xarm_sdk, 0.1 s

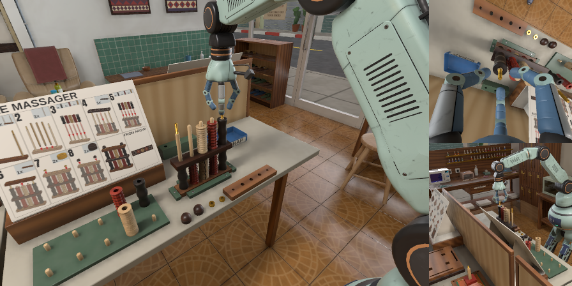R 552 -84 1086, 0 0 -100, 14 99 0, 40, tips 0 -28 146, 24 14 146, -24 15 146. Base. Camera 31 322 1360, 69 -50 -53, -59 -80 -2
arm.set_servo_cartesian([552.2, -84.2, 1086.3, 179.9, -0.1, 172.2])
arm.set_gripper_position(242)
arm.move_thumb(0.0, -28.5, 146.3)
arm.move_index(24.1, 13.7, 146.0)
arm.move_middle(-24.4, 14.5, 146.4)
base.move(0.0, 0.0, 0.0)

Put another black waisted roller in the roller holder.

arm.set_servo_cartesian([551.4, -84.9, 1075.3, 180.3, -0.4, 172.2])
arm.move_thumb(0.0, -28.6, 146.3)
arm.move_index(24.3, 13.7, 146.0)
arm.move_middle(-24.4, 14.6, 146.3)
base.move(0.2, 0.0, 0.0)
